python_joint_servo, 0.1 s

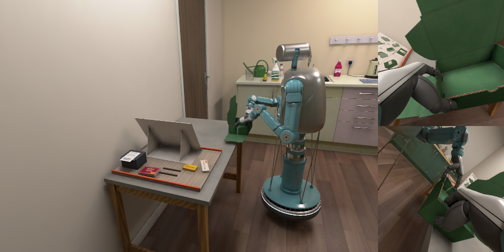R joints 17 30 -22 110 72 -71 -59, 398 -110 43, 11 24 -97, 7 97 24, 5, tips 16 39 122, 21 58 124, 5 60 124. L joints 2 13 -27 135 -5 -85 50, 393 104 74, 7 -33 -94, -97 -23 1, 92, tips 21 -8 124, 22 -111 122, 7 -119 124. Torso joints 283. Base. Camera 131 1803 771, 37 -86 -37, -93 -37 -6
right.servo_j([0.289, 0.524, -0.386, 1.929, 1.248, -1.238, -1.025])
right.gripper.move(0.005)
right.move_thumb(0.016, 0.039, 0.122)
right.move_index(0.021, 0.058, 0.124)
right.move_middle(0.005, 0.060, 0.124)
left.servo_j([0.042, 0.222, -0.476, 2.359, -0.086, -1.485, 0.881])
left.gripper.move(0.092)
left.move_thumb(0.021, -0.008, 0.124)
left.move_index(0.022, -0.111, 0.122)
left.move_middle(0.007, -0.119, 0.124)
torso.move(0.283)
base.move(0.000, 0.000, 0.000)

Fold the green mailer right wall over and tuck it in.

right.servo_j([0.288, 0.524, -0.385, 1.929, 1.248, -1.237, -1.025])
right.gripper.move(0.000)
right.move_thumb(0.017, 0.050, 0.119)
right.move_index(0.020, 0.049, 0.121)
right.move_middle(0.005, 0.055, 0.121)
left.servo_j([0.025, 0.250, -0.372, 2.431, 0.072, -1.469, 0.881])
left.gripper.move(0.089)
left.move_thumb(0.020, -0.009, 0.124)
left.move_index(0.018, -0.115, 0.120)
left.move_middle(0.010, -0.113, 0.126)
